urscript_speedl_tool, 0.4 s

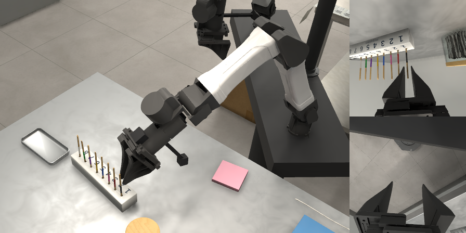R 185 778 1173, -4 100 0, 9 0 -100, 75. L -88 789 635, -74 53 -42, 49 0 -87, 16. Camera 885, 2 68 73, 100 -4 0

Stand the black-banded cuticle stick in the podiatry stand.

speedl(in_tool([0.000, 0.000, 0.000, 0.00, 0.00, 0.00]), a=5) # right
rq_move(0) # right
speedl(in_tool([-0.002, 0.001, -0.091, 0.00, -0.01, 0.00]), a=5) # left
rq_move(102) # left
